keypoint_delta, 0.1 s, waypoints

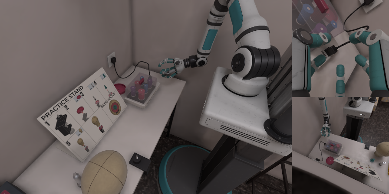R 128 599 879, -91 39 10, 15 10 98, 63, tips 0 -40 147, 37 -12 147, 23 32 147, -23 32 147, -37 -12 147. Base. Camera 772, 2 70 71, 100 -3 0

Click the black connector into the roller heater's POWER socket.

R501499498499498496501500504t500500500i501500500m500501500r500501500l499500500
